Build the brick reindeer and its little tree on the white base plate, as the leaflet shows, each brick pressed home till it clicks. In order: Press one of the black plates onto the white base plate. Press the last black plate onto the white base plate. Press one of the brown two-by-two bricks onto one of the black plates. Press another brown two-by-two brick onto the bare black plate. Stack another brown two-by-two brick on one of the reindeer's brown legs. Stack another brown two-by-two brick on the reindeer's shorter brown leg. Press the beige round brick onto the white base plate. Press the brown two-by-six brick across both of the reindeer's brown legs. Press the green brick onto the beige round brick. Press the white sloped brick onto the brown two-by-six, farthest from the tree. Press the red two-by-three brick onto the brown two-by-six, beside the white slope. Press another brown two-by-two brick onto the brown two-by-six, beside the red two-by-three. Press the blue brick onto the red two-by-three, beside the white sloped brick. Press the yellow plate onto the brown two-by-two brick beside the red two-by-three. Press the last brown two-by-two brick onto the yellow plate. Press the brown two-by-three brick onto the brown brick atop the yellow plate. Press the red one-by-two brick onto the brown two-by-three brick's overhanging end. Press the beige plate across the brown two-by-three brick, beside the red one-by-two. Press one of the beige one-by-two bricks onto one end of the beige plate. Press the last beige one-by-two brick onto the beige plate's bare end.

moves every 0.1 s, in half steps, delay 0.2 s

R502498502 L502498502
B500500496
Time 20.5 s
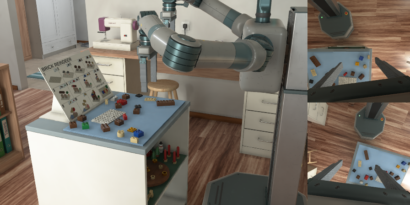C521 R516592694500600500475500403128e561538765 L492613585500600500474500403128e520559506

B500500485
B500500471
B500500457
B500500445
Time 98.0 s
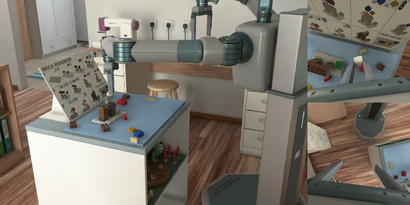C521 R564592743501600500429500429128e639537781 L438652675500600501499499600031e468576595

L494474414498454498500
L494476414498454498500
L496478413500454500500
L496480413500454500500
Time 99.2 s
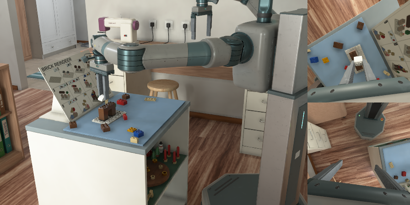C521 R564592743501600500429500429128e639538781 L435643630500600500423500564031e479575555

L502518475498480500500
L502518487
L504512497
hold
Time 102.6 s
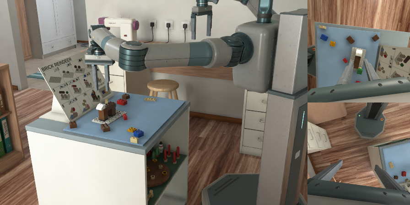C521 R564592743501600500429500429128e639538781 L436629631499600500400499508042e477571558

L532536594500450500500
L532542594500450500500
L533550589500450500500
L531554588500452500500
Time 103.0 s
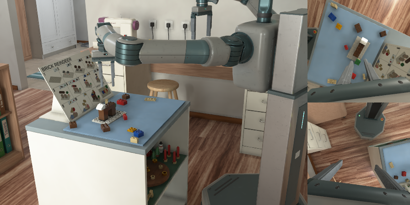C521 R564592743501600500429500429128e639538781 L440632645500600500402500482042e474571567

L530558586502452502500e483512572
L528560584502450502500e485512574
L529560582502450502500
L527562580502450500500
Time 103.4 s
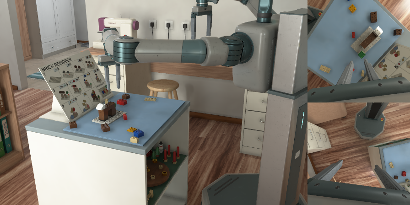C521 R564592743501600500429500429128e639537781 L445641660500600499411500455042e471572579

L526562574502450500500
L523558567500452500500
L520552553500458500500
L516540540500466502500
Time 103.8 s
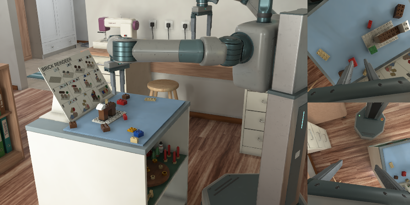C521 R564592743501600500429500429128e639537781 L449653675500600500430500428042e468577594

L510524522502478502500
L506510509
hold
L502498502
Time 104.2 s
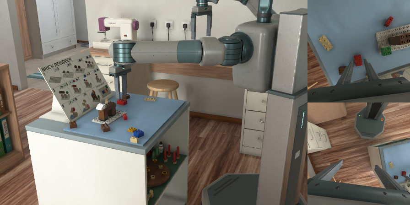C521 R564592743501600500429500429128e639537781 L451660681500600499444499417042e468579599

hold
L502498502500500500500
L502506500
L502524500500498500500
L502536500
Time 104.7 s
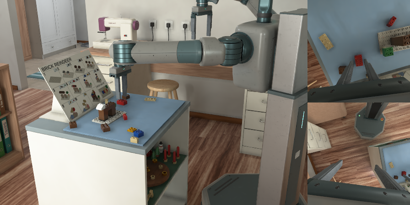C521 R564592743501600500429500429128e639537781 L451660682500600500445500416042e468579599

L502540500e500512510
L502530500e500512512
Le500508510
hold
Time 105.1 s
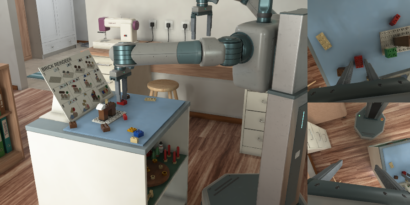C521 R564592743501600500429500429128e639538781 L451666682500600500446500416042e468582600

hold
L502498500500500500460
hold
hold
